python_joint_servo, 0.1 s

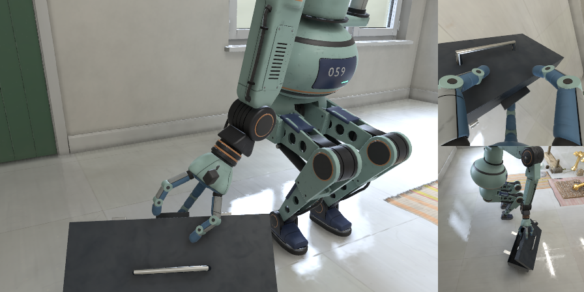R joints 55 80 92 28 -33 77, 158 -542 303, -5 -64 -76, -91 -29 31, 82, tips 0 -50 147, 43 25 146, -42 24 147. Torso joints 14. Camera 722 -774 677, -81 47 -34, 50 87 0
arm.servo_j([0.959, 1.391, 1.601, 0.490, -0.584, 1.345])
arm.gripper.move(0.082)
arm.move_thumb(0.000, -0.050, 0.147)
arm.move_index(0.043, 0.025, 0.146)
arm.move_middle(-0.042, 0.024, 0.147)
torso.move(0.014)

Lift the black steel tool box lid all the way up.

arm.servo_j([0.911, 1.360, 1.525, 0.816, -0.471, 0.943])
arm.gripper.move(0.081)
arm.move_middle(-0.039, 0.023, 0.147)
